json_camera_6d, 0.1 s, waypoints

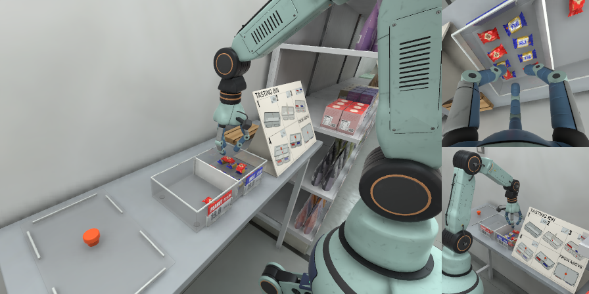R 22 1 654, -3 86 51, -100 -5 2, 35, tips 0 -26 147, 22 13 147, -22 13 146. Base. Camera 413, 8 -88 -47
{"arm": {"position": [0.022, 0.001, 0.654], "rotation": [-0.040, 0.504, -0.863, -0.999, -0.045, 0.020], "gripper": 0.035, "thumb": [0.000, -0.026, 0.147], "index": [0.022, 0.013, 0.147], "middle": [-0.022, 0.013, 0.146]}, "base": [0.000, 0.000, 0.000]}

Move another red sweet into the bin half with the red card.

{"arm": {"position": [0.030, -0.005, 0.684], "rotation": [-0.115, 0.523, -0.845, -0.993, -0.063, 0.096], "gripper": 0.035, "thumb": [0.000, -0.026, 0.147], "index": [0.022, 0.013, 0.147], "middle": [-0.022, 0.013, 0.146]}, "base": [0.000, -0.001, 0.000]}
